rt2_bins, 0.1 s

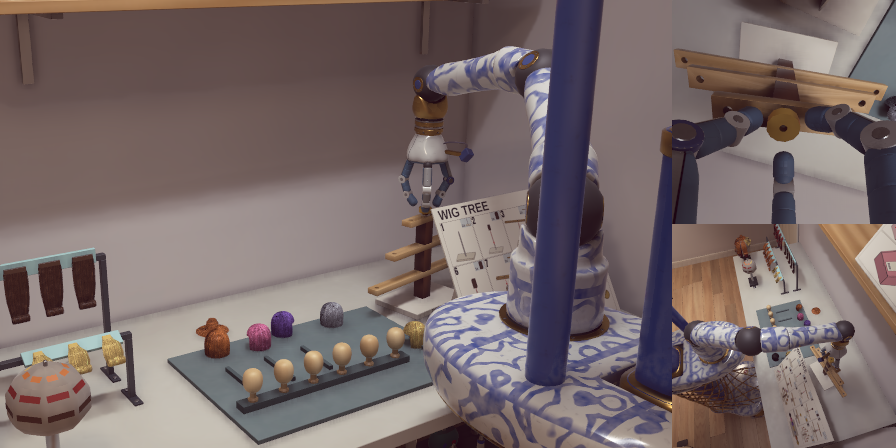R 616 -226 230, 1 0 -100, 16 99 0, 38, tips 0 -27 147, 23 13 147, -24 13 146. Base. Camera -736 963 747, 78 -55 -30, -58 -82 1

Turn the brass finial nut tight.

0 128 128 125 128 128 128 187 128 128 128 128 128 128 128 128 128 128 128 128
